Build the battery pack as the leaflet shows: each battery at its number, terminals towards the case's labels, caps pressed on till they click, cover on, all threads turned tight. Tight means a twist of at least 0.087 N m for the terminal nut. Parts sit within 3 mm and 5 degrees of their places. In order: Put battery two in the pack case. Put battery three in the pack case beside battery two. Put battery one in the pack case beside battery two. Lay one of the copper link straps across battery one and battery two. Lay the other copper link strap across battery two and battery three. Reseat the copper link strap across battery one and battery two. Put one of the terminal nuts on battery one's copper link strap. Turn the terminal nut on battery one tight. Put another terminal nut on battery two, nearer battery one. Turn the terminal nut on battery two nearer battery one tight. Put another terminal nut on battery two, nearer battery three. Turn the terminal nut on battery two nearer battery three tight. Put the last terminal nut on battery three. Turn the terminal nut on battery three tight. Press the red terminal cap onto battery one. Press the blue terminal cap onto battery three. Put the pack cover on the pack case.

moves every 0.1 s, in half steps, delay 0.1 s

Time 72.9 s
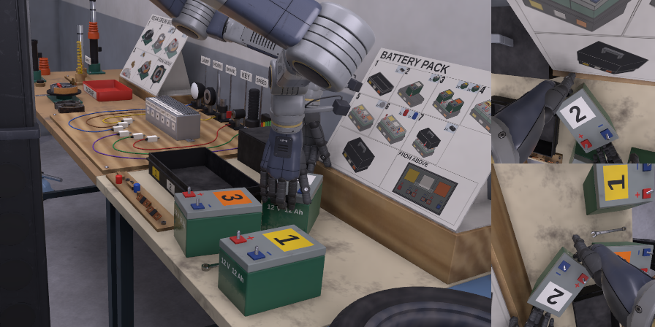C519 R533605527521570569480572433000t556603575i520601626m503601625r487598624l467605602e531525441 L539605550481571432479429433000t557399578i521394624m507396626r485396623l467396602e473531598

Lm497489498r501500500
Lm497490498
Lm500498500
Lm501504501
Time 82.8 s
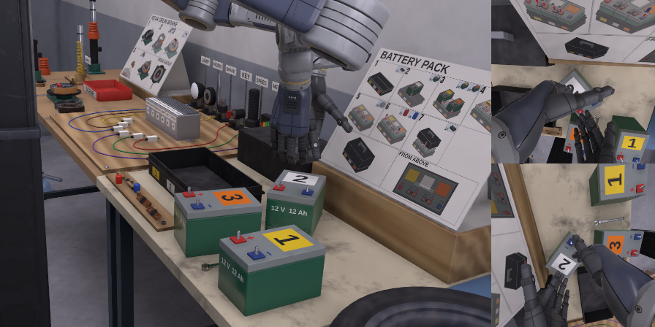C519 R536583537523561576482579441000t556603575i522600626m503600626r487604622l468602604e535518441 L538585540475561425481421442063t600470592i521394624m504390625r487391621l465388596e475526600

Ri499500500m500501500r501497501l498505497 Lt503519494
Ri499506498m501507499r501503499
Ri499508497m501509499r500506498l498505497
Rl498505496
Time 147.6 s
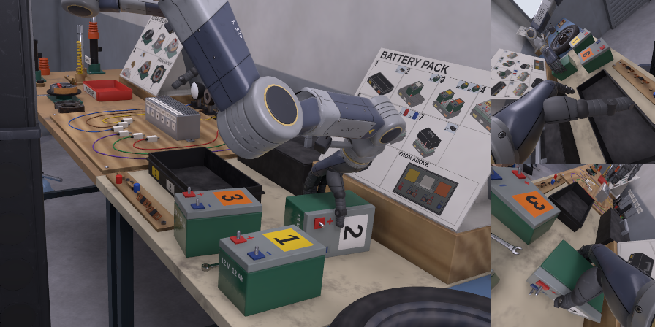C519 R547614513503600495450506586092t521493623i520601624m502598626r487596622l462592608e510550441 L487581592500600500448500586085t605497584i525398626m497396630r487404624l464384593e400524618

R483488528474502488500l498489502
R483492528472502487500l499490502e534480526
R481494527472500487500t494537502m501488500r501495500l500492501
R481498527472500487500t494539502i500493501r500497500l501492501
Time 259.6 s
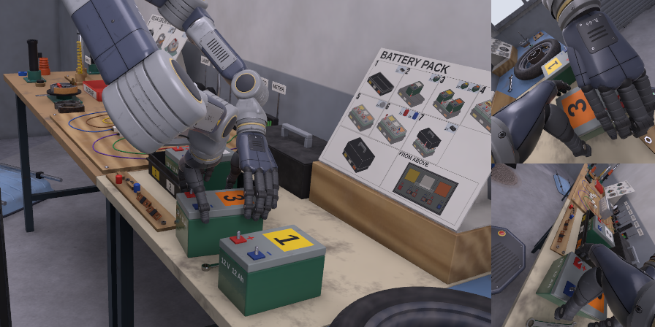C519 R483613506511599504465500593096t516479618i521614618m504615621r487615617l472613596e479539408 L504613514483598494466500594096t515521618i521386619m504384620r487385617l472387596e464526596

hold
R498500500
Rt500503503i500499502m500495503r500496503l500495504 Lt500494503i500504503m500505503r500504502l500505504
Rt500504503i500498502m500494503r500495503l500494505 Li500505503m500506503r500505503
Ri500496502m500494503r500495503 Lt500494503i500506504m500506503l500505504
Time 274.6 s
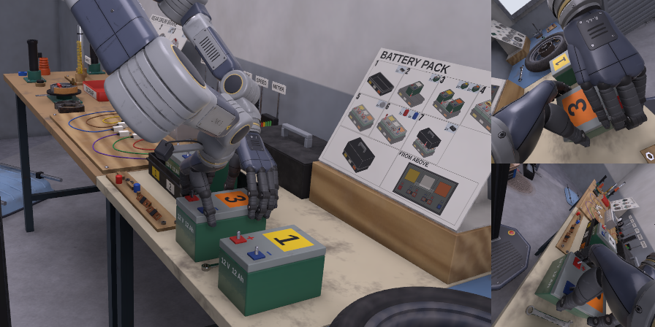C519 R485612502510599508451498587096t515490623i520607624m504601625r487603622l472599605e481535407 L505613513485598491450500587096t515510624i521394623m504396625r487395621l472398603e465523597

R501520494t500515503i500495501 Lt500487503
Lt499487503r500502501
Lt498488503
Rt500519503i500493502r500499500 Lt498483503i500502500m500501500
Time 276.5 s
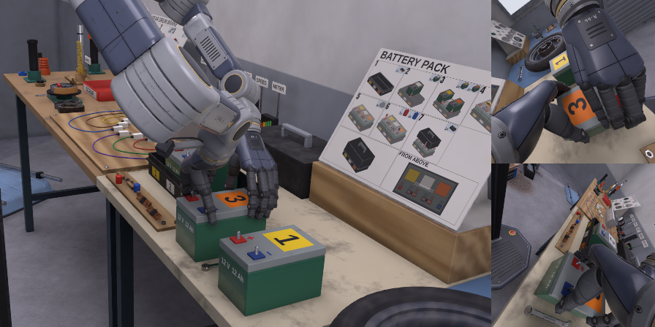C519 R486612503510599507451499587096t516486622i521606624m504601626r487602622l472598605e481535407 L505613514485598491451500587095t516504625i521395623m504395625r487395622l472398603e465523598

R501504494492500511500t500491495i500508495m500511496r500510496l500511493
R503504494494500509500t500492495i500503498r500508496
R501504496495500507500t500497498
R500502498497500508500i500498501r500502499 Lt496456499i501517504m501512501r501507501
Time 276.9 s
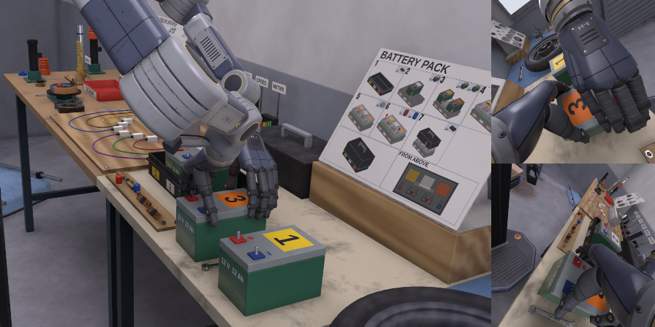C519 R486613502503600502451500587096t515478618i521615619m504612622r487612619l472609599e483535409 L505613514485598491451500587095t516504625i521395623m503395625r487395622l472398603e465523597

R500500498497500504500
Rt500502500
hold
hold
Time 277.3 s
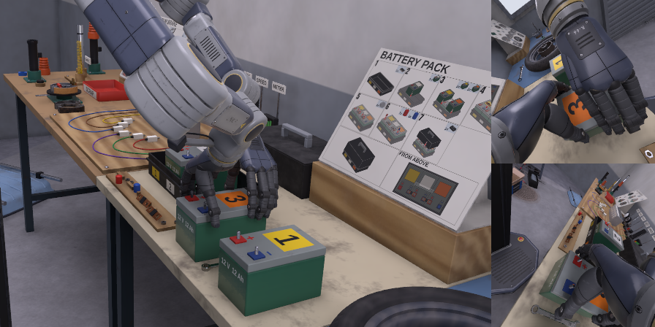C519 R486613502500600500451500587096t515479619i521614620m504614622r487614618l472611598e484535410 L505613514485598491450500587095t516504625i521394623m504395625r487394621l472398603e465522597

hold
R498500498
R499502496
Lt495456499r501508502
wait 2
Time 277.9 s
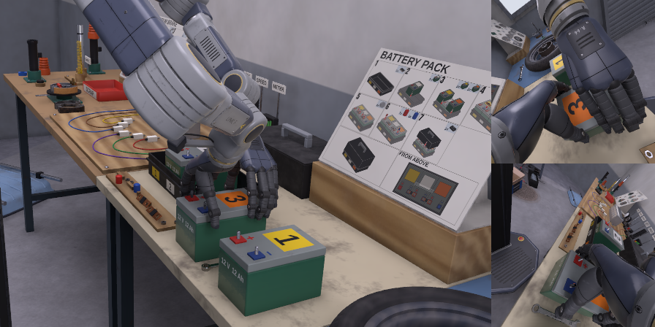C519 R486613501500600500451500587096t515481619i521614620m504614622r487614618l472611598e484535410 L505613514485598491450500587095t515504625i521394623m504395625r487394621l472398603e465522597

Rt500505503i500495503m500494503r500495503l500491506
hold
Rt500505503i500495503m500494503r500495503
Rt500505502i500495502m500495501r500494502l500497502
R500500498t500506502i500499500m500495501r500494501l500496502
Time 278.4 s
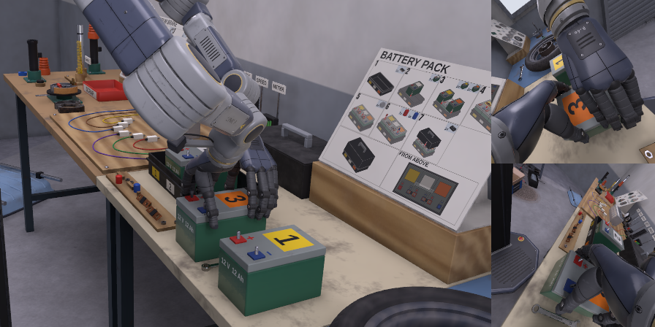C519 R486613501500600500451500587096t515485622i521610622m504607625r487609621l472602603e484535410 L505613514485598491450500587095t515504625i521394623m504395625r487394621l472398603e465522597

Rm500495500r500495500
Rm500499500r500495500l500501500
Ri500501499r501500500l500504498
Rt500504501r500501500
Rt500508501i500502500l500503498
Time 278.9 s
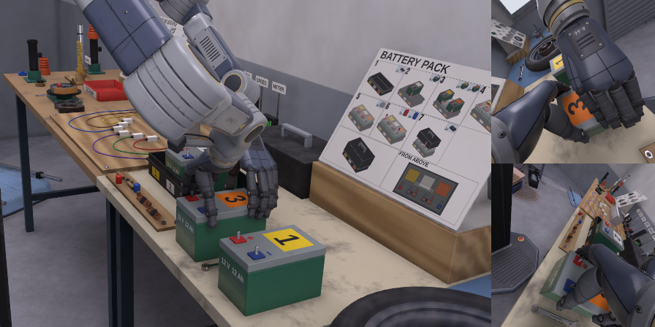C519 R486613502500600500451500587096t515490624i521609622m504605625r488605621l472603603e484536410 L505613514485598491450500587095t515504625i521394623m504395625r487394621l472398603e465522597

Ri500503499
Rt500515502i500495501m500494501r500496501l500499501
Rt500530502i500485503m500488501r500492502l500498501
Rt501544499i500479505m500483502r500490502l499497502
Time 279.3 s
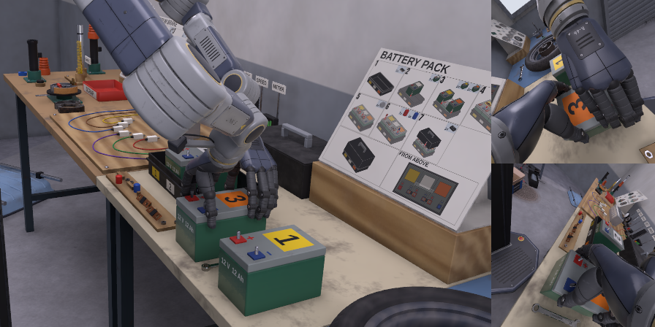C519 R486613501500600500451500587096t515496624i521609622m504606625r487606621l473603603e484535410 L505613514485598491450500587095t515504625i521394623m504395625r487394621l472398603e465522597

Ri500484504m500483501l499500500
Rm500483501r501490502
Rt501543498l500498501
Rm500482501
Rl500499500
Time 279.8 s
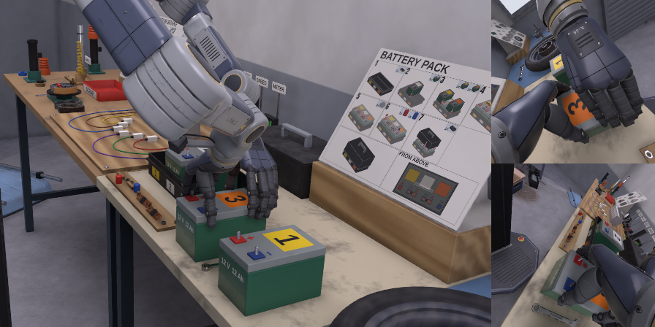C519 R486613501500600500451500587094t516497625i521606622m504605625r488605621l472601604e484535410 L505613514485598491450500587095t515504625i521394623m504395625r487394621l472398603e465522598

R498498502l500501499 L496498499
R498494502 L496494499
R496490501 L498490500
R496488501 L498486500
R496486501 L496484499
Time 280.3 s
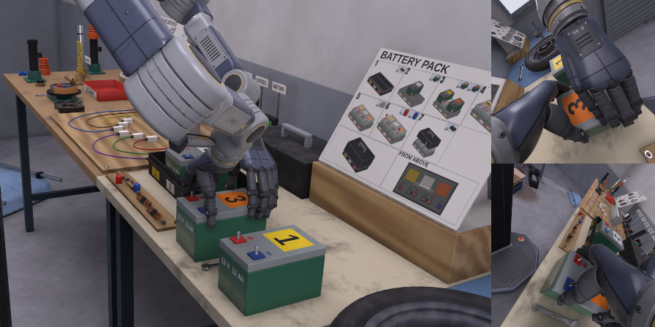C519 R486613501500600500451500587094t516498625i521607622m504606625r487606621l473600604e484535410 L505613514484598491450500587095t514504625i521394623m504394625r487394621l472398603e465522598

R496484501 L496482499t502457499i499518503m500515501r500507502
hold
R494482501t500543498i500482504m500485501r500493502l499502499 L496482501r500506501
L496482501
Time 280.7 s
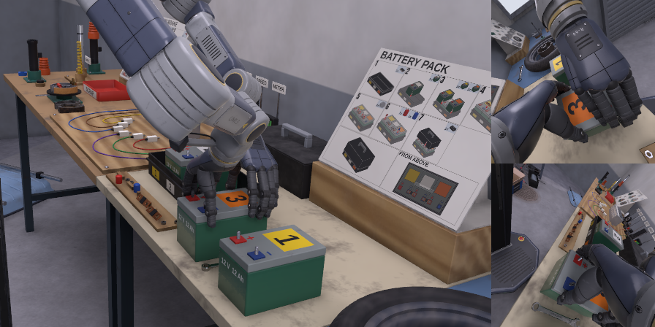C519 R487613501500600499451500587094t517498625i521607622m504606625r487605621l473600604e484535410 L505612514484598492451500587094t514503625i521394623m503393625r487393621l472398603e465522598

hold
Lt502458499r501505501
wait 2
R496486501 L498484500
R496484501 L498482500
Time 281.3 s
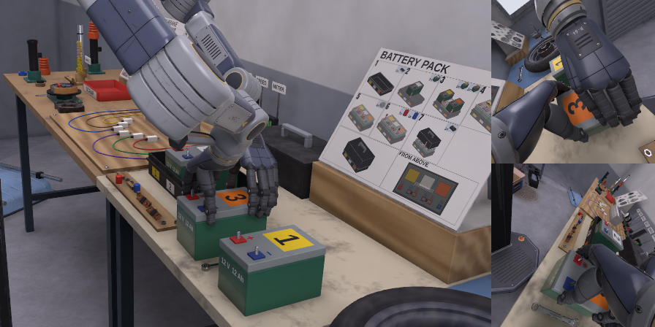C519 R487612501500600499451501587093t517499625i520607622m503606625r487606621l472601604e484535410 L505612514484598492451500587095t514503625i521393622m503393625r487392621l472398603e465521598

hold
R494484501 L496482499
hold
R496486499
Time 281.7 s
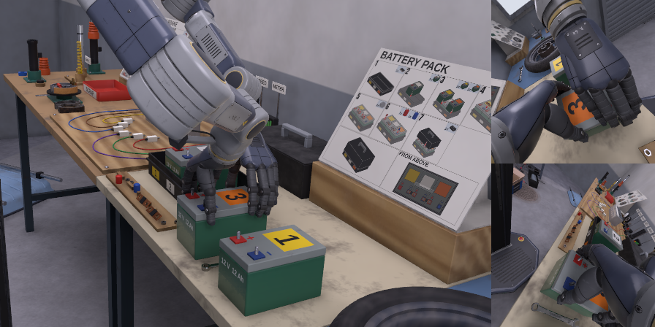C519 R486611501500600499451500587093t517499625i520607622m503606625r487606621l472601604e484535410 L505611514484598492451500587095t514503625i521393622m503393625r487392621l472398603e465521598

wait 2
R496486501 L498484500
R496484501 L498482500
Le508484501
R496484501 L498482500
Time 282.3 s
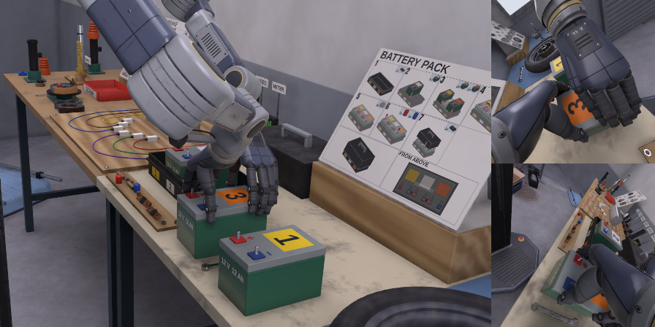C519 R487611501500600499451500587093t517499625i520607622m503606625r487606621l472601604e485534409 L505611514484598492451500587095t514503625i521393622m503393625r487392621l472398603e465521598

hold
hold
hold
R494484501 L496482499
hold
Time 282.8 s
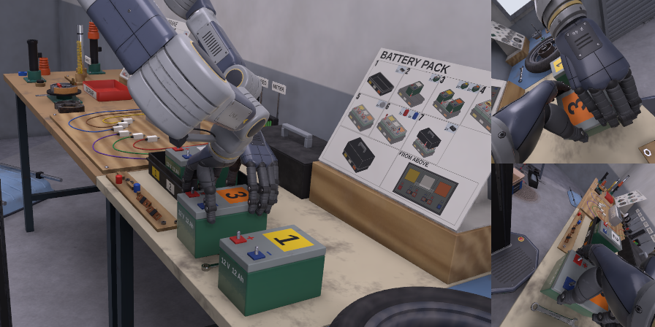C519 R487611501500600499451500587093t517499625i520607622m503606625r487606621l472601604e485534409 L505610514484598492451500587095t514503625i521393622m503393625r487392621l472398603e466519598

R496482499 L498482500
L500470500
Rt500543497r501494502 L500470500
R496476501
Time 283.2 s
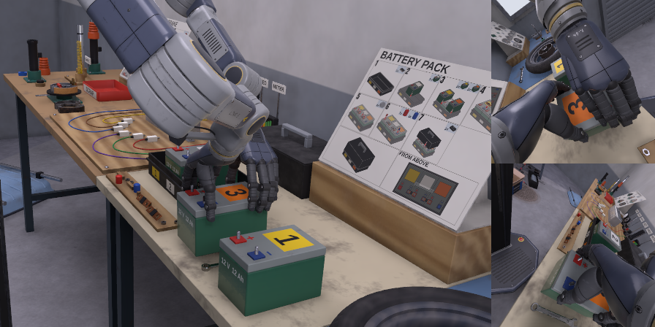C519 R487610501500600500451500587093t517499625i520607622m503606625r487606621l472601604e485534409 L505608514484598492451500587095t514503625i521393622m503393625r487392621l472398603e467518599

Rm501484501l500499500e508492501
hold
R496486501 L500482500
R499478504 L501476504
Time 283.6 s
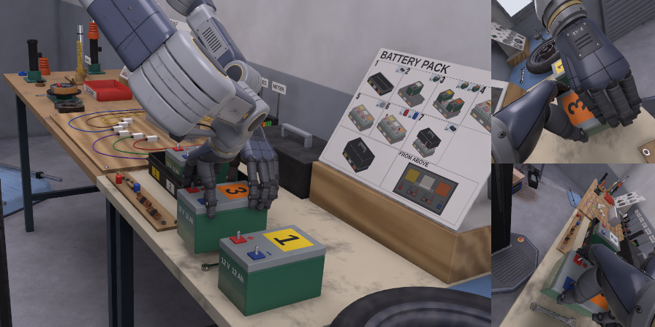C519 R487608501500600500451500587093t517499625i520607622m503606625r487607622l473599605e485533409 L505608514484598492451500587095t514503625i521393622m503393625r487392621l472398603e467517599

R503470509500498502500 L507470509500498500500
R508464515 L510464514498498502500
R509460518499500504500e525488518 L513460518498498502500
R513460522e527488523 L515458523498498502500
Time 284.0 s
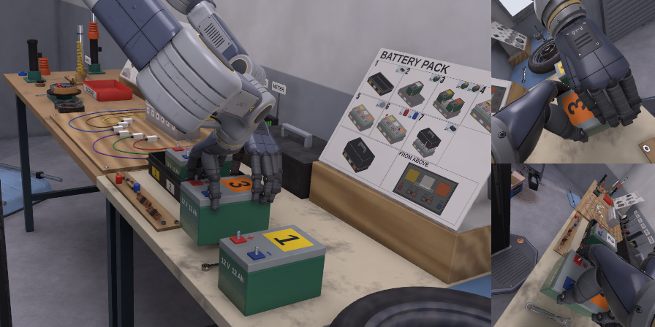C519 R489604503499600499450500587093t518499625i520607622m504606625r487606622l473599605e487532410 L506604516483598491451500587095t514503625i521393622m503393625r487392621l472398603e466517600

R512460526500498502500e528488527 L516460527500498502500
R511464530500498502500e527492531 L515464531
R511468532e525494532 L515466533498498500500
R510472536e527492535 L515468535498498500500
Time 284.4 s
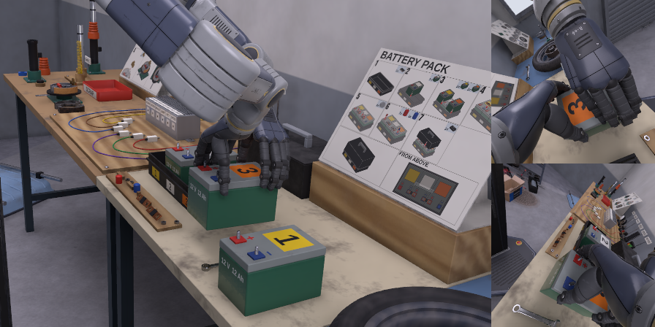C519 R492599510496600498450500586093t518499625i520607622m503606625r487606622l473599605e492531415 L510600523481598491451499587095t514503625i521393622m503393625r487392621l472398603e463515604

R510474538e526492539 L514472539
R510476540e524494540 L512474538
R508476540e522494540 L512474538
R504476539e522494540 L508474540
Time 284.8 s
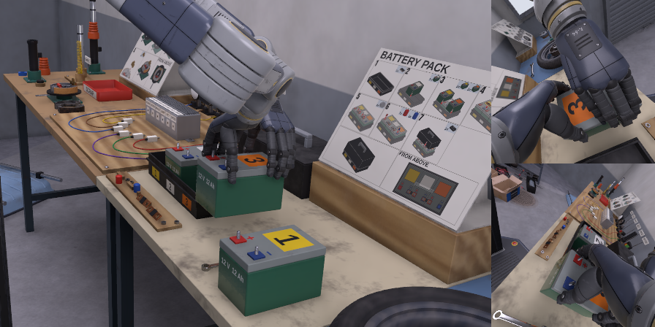C519 R495596518496600498450500586093t518499625i520607622m503606625r487606622l473599605e497530423 L513597531481598490450499587095t514503625i521393622m503393625r487392621l472398603e459515607

R499478540e519494542 L501476541
R494480539e518494541 L495478540
R486482538e516496541 L490480539
R481484539e512498540 L484482538500498500500
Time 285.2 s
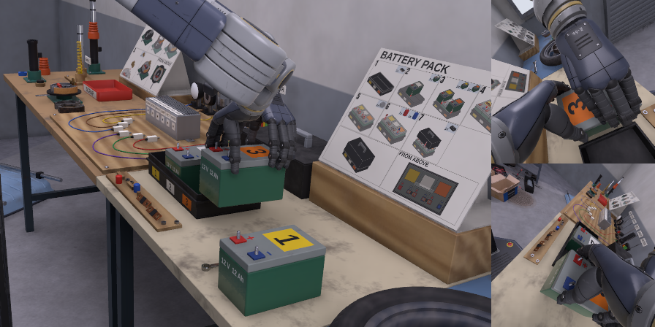C519 R495595528496600498450500586093t517499625i520607622m503606625r487606622l473599605e501529433 L513595542481598490450499587095t514503625i521393622m503393625r488392621l472398603e453515612

R478486537e512496540 L480482537
R476486537e510496538 L478484537
R476486535e508498540 L478484535
R478486535e508496540 L480484535
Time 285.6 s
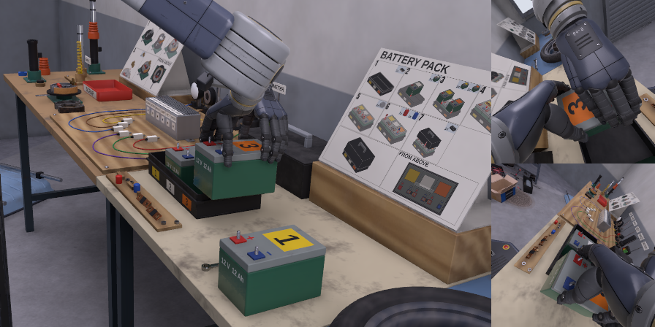C519 R491595536496600498450500586093t517499625i520607622m503606625r487607622l473599605e502529439 L509595550481598490450499586095t514503625i521393622m503393625r488392621l472398603e448514615

R476486535e508496540 L480484535
R476486535e506496539 L480484533
R479486531e504496537 L481482531
R481484527502498500500e503496533 L484482526
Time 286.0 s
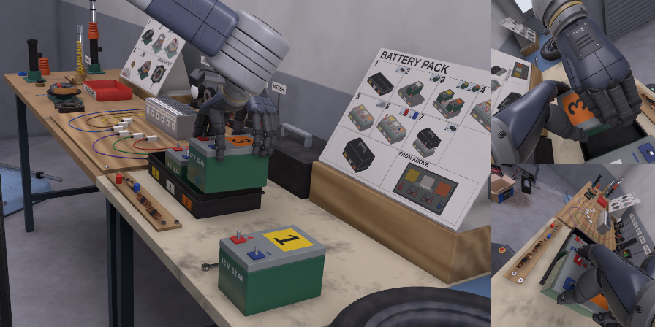C519 R487595545496600498450500586093t517499625i520607622m503606625r487607622l473599605e503529447 L505595558481598490450499586095t514503625i521393622m503393625r488392621l472398603e441514618

R484486522e503496529 L487484520
R485486516e502494523 L490484514
R488486510e501496516 L490484509
Re502496511
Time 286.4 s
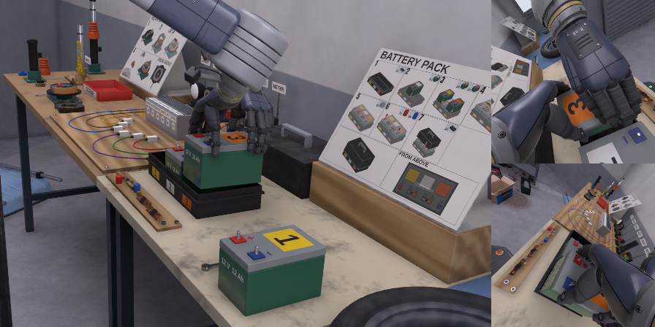C519 R485595550496600498449499586093t517499625i520607622m503606625r487607622l473599605e503529453 L502595563481598490450499586095t514503625i521393622m503393625r488392621l472398603e437514620

hold
L499482496
hold
R496486497500500498500 L499484496500498498500
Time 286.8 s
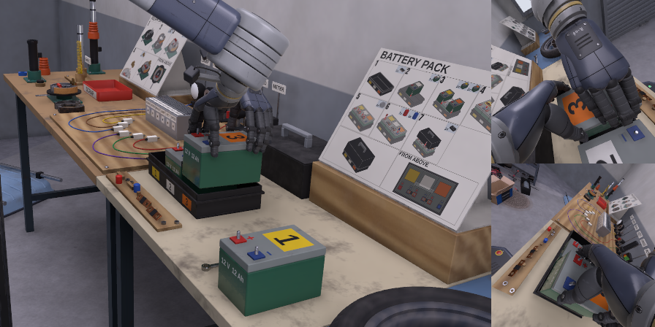C519 R484595550496600498449499586093t517499625i520608622m503606625r487607622l473599605e503529454 L502595564481598490450499586095t515503625i521393622m503393625r488392621l472398603e436514620

R494488499 L496484497
R491490503503500496500 L494486501501500496500
R489494502 L494488501503500496500
R492496501503500496500 L494490499
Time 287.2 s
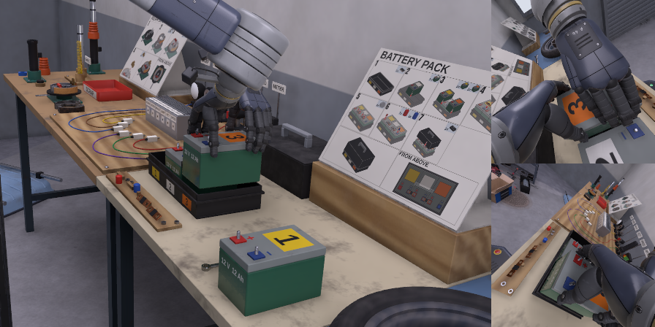C519 R484596551497600499449500586093t517499625i520607622m503606625r487607622l473599605e503529454 L502596565483598491450499586095t514503625i521393622m503393625r488392621l472398603e435514621

R494498497 L496494497500498498500
R497500495 L499498496
R497502495e497504508 L499500496
R497504495e497504508 L499502496
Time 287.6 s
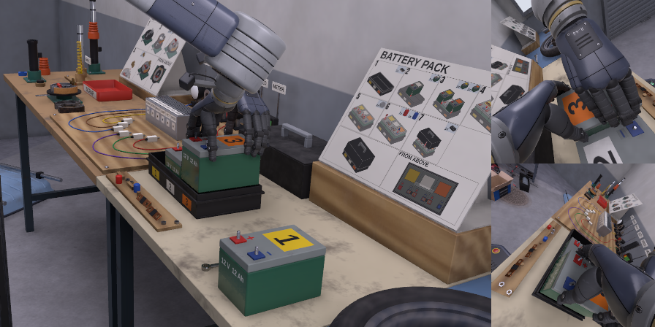C519 R483598551499600499449500586093t517499625i520607622m503607625r487607622l473599605e502530455 L501598565483598491449499586095t514503625i521393622m503393625r488392621l472398603e434515620

R497504495e497504506 L499502496
R497504495e497504506 L499502494
R497502495e497504506 L499500496
R497500495e499502506 L499498496
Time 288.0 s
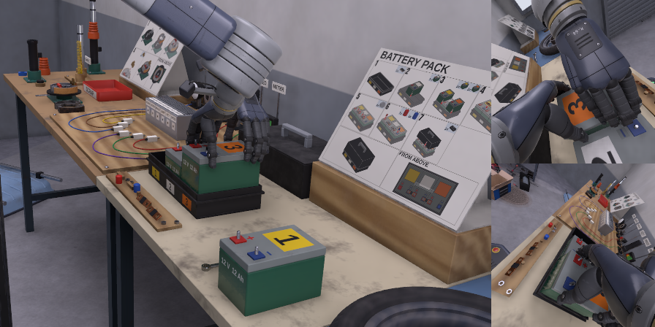C519 R483602551498600499449500586093t517499625i520607622m503607625r487607622l473599605e501532455 L501602565483598491449499586095t514503625i521393622m503393625r488392621l472398603e434518619

R496494497e501500506
Re501498504
Re504496503
hold
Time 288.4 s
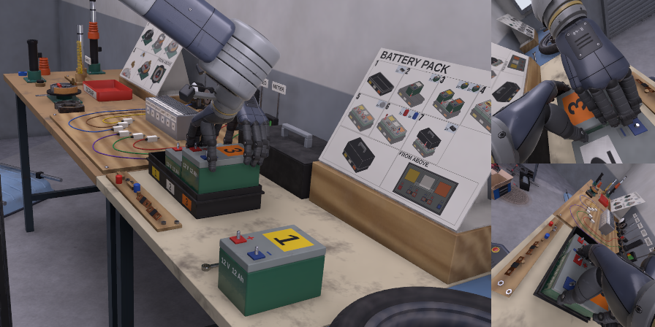C519 R483604552498600499449500586093t517499625i520607622m503607625r487607622l473599605e500533456 L501604565483598491449499586095t515503625i521393622m503393625r488392621l472398603e434519619

L499484494
R497488495 L499486494
R497492495e499498504 L499488494
R497494495e501498506 L499492494
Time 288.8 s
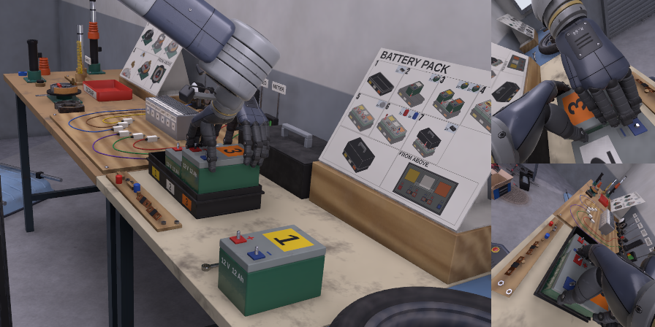C519 R483604552498600499449500586093t517499625i520607622m503607625r487607622l473600605e500533456 L501604565483598491449499586095t515503625i521393622m503393625r488392621l472398603e434519619

R497494495e501500504 L499492494
R497492495e501500504 L499490494
R497490495e501498504 L499488494
Re501496504
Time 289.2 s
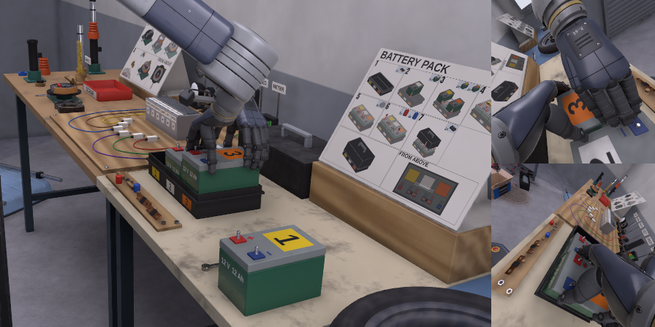C519 R483606551498600499449500586093t517499625i520607622m503607625r487607622l473600605e500534456 L501605565483598491449499586095t514503625i521393622m503393625r488392621l472398603e434520618

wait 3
Rt500540498i500483504m501485501r501495501l499502499 Lt502461500i499517504m501515501r500504501
Rt500538499i500484504 Lt502462500i499516504m501514501
Rt500536499i500485504 Lt502464501
Rt500534499m501486501 Lt502465501i499516504m500513501
Li499515504r500503501
